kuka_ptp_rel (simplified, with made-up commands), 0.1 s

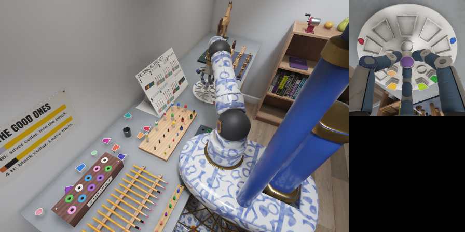R joints 57 64 -15 56 16 63 -6, 332 -553 86, 0 1 -100, 41 -91 -1, 22, tips 0 -19 146, 17 9 147, -17 10 146. Torso joints 580. Base. Camera 39 490 822, 33 -63 -70, -88 -47 2

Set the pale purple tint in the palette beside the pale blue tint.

PTP_REL {A1 0.20, A2 0.88, A3 0.10, A4 -0.52, A5 0.07, A6 -0.37, A7 -0.08}
GRIP(6.9)
